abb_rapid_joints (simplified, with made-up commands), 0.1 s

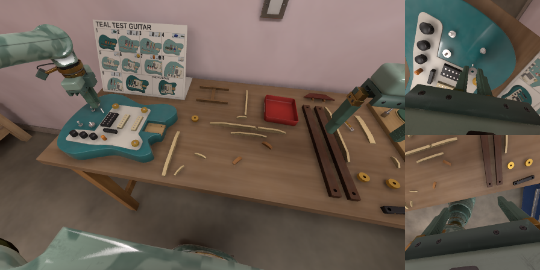R joints 116 61 -88 120 -117 126 -163, 393 -265 1120, 0 0 -100, 0 -100 0, 110. L joints 110 58 -120 67 131 -89 136, 534 496 960, 0 0 -100, 97 25 0, 19. Torso joints 329. Base. Head 10 52. Camera 144 13 1358, 61 11 -79, 17 -98 0
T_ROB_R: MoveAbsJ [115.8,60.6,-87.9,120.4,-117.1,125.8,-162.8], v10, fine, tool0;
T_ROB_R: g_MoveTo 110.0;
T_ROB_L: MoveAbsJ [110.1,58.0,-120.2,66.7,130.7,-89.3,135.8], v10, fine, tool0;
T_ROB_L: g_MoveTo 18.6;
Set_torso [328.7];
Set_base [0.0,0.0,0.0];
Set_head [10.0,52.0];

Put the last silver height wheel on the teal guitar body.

T_ROB_R: MoveAbsJ [115.8,60.7,-87.9,120.4,-117.1,125.9,-162.8], v10, fine, tool0;
T_ROB_L: MoveAbsJ [109.4,57.8,-120.1,65.4,130.4,-89.1,136.0], v80, fine, tool0;
T_ROB_L: g_MoveTo 0.0;
Set_base [0.0,0.1,0.0];
Set_head [9.9,52.0];
